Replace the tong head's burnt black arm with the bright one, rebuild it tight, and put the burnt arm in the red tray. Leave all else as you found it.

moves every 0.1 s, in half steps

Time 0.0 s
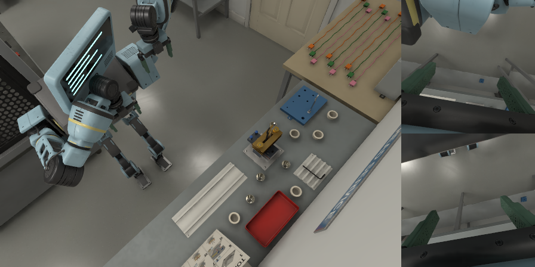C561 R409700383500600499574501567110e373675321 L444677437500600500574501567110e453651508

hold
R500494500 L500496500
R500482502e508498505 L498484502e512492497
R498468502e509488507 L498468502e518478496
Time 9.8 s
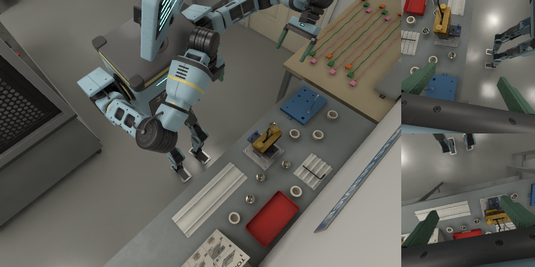C561 R495671395500600499572501569110e456651338 L577682440461583460436506577110e560667522

L505506486508494501500e505490490
L505504490508494501500e505490490
L507504493508494499500e505488492
L505502492506496499500
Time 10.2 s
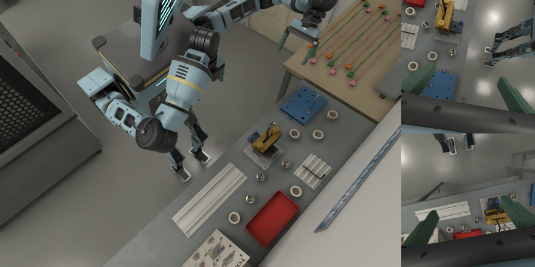C561 R495671395500600499572501569110e456651338 L578682438462585464433502574110e561665519

L503502494504496500500
L502502496
L502502498502498498500
L502500500
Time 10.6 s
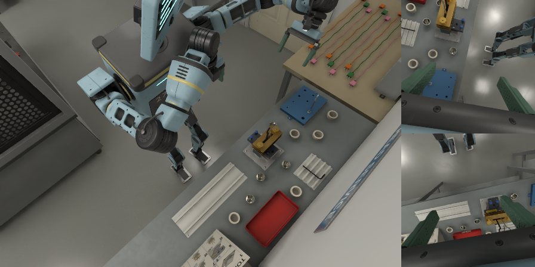C561 R495671395500600499572501569110e456651338 L579683437464587465431500572110e562664518

hold
hold
hold
R511508491504512500497e489498489 L497506484500500500496
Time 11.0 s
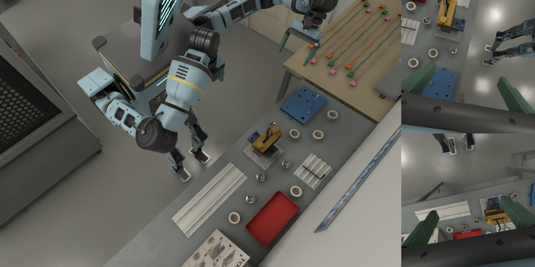C561 R495671395500600500573500568109e456651338 L579683437464587465431500572109e562664518

R522518480508524501492e478492480 L493512463500500500486
R529522471512530499500e468486475 L490522439e513486467
R531522469514534499496e464482475 L489526423500500502490
R533522469514534499500e464476479 L486528414
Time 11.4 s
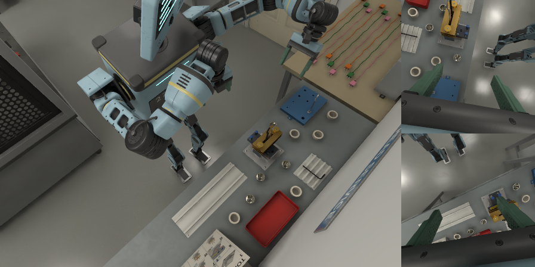C561 R500675390501600507585496552098e450648333 L577687425464587466431500572086e565662511

R533526469514536499495e474490482 L486534412500500500490
R533522471514536499500 L486530408
R535524469514534499496 L486532408498500500489
R535524469512534499500 L486534408
